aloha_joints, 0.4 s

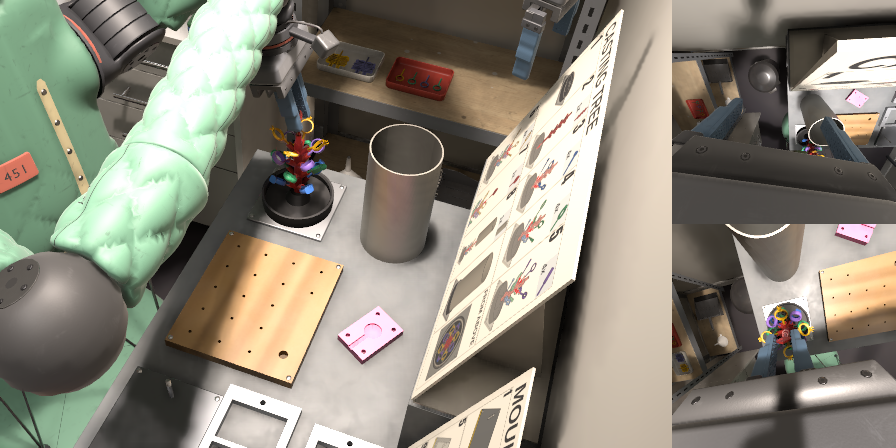R joints 112 6 -79 117 -81 92 -83, 463 233 186, 25 9 -97, 28 -96 -1, 21. L joints 145 53 -124 94 120 -100 34, 722 415 322, 0 0 -100, 0 -100 0, 110. Torso joints 461. Camera 950 -413 899, -35 55 -76, 81 58 5
[2.524, 0.931, -2.170, 1.647, 2.100, -1.743, 0.596, 1.00, 1.948, 0.099, -1.384, 2.044, -1.409, 1.609, -1.448, 0.19, 0.461]

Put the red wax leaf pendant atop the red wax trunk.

[2.524, 0.931, -2.170, 1.648, 2.100, -1.743, 0.596, 1.00, 1.936, 0.101, -1.393, 2.053, -1.423, 1.598, -1.442, 0.18, 0.461]
